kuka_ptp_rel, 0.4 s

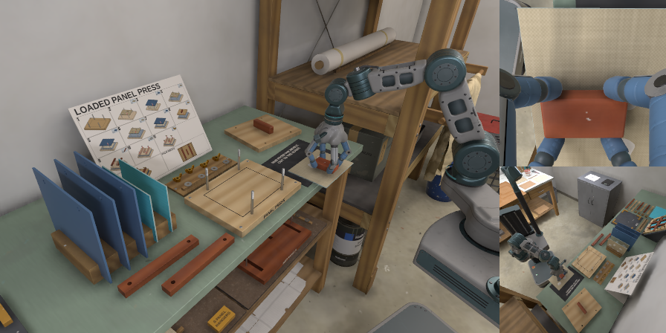R joints 27 -61 25 93 0 62 61, 550 156 31, -1 0 -100, 89 -45 0, 62, tips 0 -40 156, 40 0 157, 0 41 157, -41 0 157. Torso joints 545. Base. Camera -163 943 666, 70 -46 -54, -54 -84 2

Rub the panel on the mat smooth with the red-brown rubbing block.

PTP_REL {A1 3.10, A2 -0.71, A3 1.32, A4 -0.29, A5 -0.07, A6 -1.01, A7 -2.33}
GRIP(46.8)
